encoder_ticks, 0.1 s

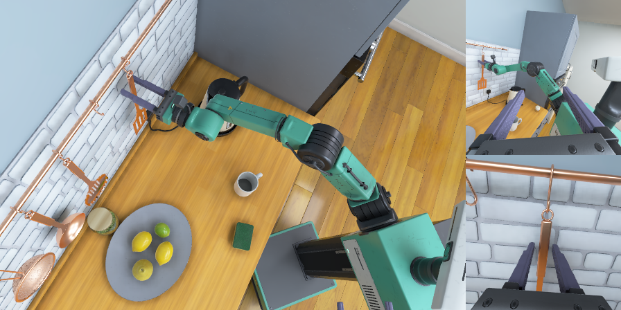R joints 140 35 146 64 -5 -24 5, 604 -674 1401, 71 -71 -1, -71 -71 0, 36. L joints 67 32 -24 105 -46 73 -9, 285 -8 1541, -32 -95 -7, -90 27 35, 80. Torso joints 944. Camera 612 -203 2244, -23 -24 -94, -94 32 15
3642,2442,3707,2771,1987,1772,2103,36,2805,2409,1771,3247,1527,2881,1945,80,944

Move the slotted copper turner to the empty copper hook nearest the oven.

3655,2421,3683,2811,1989,1747,2120,76,2800,2411,1773,3250,1527,2881,1944,80,946
